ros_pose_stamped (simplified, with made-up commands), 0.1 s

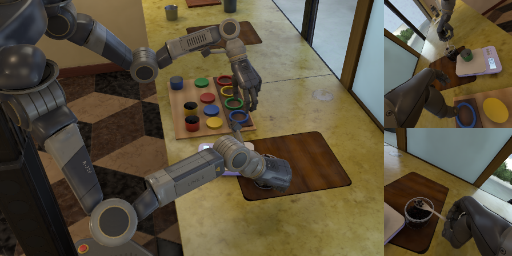R 618 -224 77, 9 24 -97, 100 -5 8, 0, tips 18 35 106, 19 54 108, 5 34 96, -10 42 59, -22 40 53. L 613 102 117, 0 0 -100, -31 95 0, 65, tips 15 -7 125, 24 -87 126, 6 -87 126, -10 -40 66, -21 -39 59. Base. Camera 332 -929 887, 8 77 -63, 99 -14 -5
right_pose: {position: {x: 0.6183, y: -0.2238, z: 0.0771}, orientation: {x: -0.716, y: -0.686, z: -0.116, w: 0.056}}
right_gripper: {position: 0.0000}
right_thumb: {thumb_x: 0.0180, thumb_y: 0.0354, thumb_z: 0.1063}
right_index: {index_x: 0.0191, index_y: 0.0545, index_z: 0.1083}
right_middle: {middle_x: 0.0054, middle_y: 0.0342, middle_z: 0.0963}
right_ring: {ring_x: -0.0097, ring_y: 0.0417, ring_z: 0.0586}
right_little: {little_x: -0.0215, little_y: 0.0404, little_z: 0.0530}
left_pose: {position: {x: 0.6129, y: 0.1019, z: 0.1173}, orientation: {x: 0.155, y: -0.988, z: -0.001, w: 0.000}}
left_gripper: {position: 0.0652}
left_thumb: {thumb_x: 0.0150, thumb_y: -0.0065, thumb_z: 0.1250}
left_index: {index_x: 0.0240, index_y: -0.0867, index_z: 0.1257}
left_middle: {middle_x: 0.0064, middle_y: -0.0867, middle_z: 0.1255}
left_ring: {ring_x: -0.0098, ring_y: -0.0400, ring_z: 0.0657}
left_little: {little_x: -0.0215, little_y: -0.0388, little_z: 0.0594}
base: {forward: 0.0000, left: 0.0000, turn_left: 0.000}

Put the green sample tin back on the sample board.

right_pose: {position: {x: 0.6180, y: -0.2243, z: 0.0772}, orientation: {x: -0.716, y: -0.686, z: -0.116, w: 0.056}}
right_thumb: {thumb_x: 0.0184, thumb_y: 0.0397, thumb_z: 0.1038}
right_index: {index_x: 0.0199, index_y: 0.0509, index_z: 0.1064}
right_middle: {middle_x: 0.0053, middle_y: 0.0342, middle_z: 0.0965}
right_ring: {ring_x: -0.0098, ring_y: 0.0419, ring_z: 0.0587}
right_little: {little_x: -0.0213, little_y: 0.0404, little_z: 0.0530}
left_pose: {position: {x: 0.5917, y: 0.0467, z: 0.1096}, orientation: {x: 0.249, y: -0.968, z: -0.001, w: 0.001}}
left_gripper: {position: 0.0653}
left_thumb: {thumb_x: 0.0149, thumb_y: -0.0067, thumb_z: 0.1250}
left_index: {index_x: 0.0239, index_y: -0.0876, index_z: 0.1256}
left_middle: {middle_x: 0.0063, middle_y: -0.0869, middle_z: 0.1256}
left_ring: {ring_x: -0.0098, ring_y: -0.0399, ring_z: 0.0657}
left_little: {little_x: -0.0213, little_y: -0.0389, little_z: 0.0595}
base: {forward: -0.0001, left: 0.0002, turn_left: 0.000}
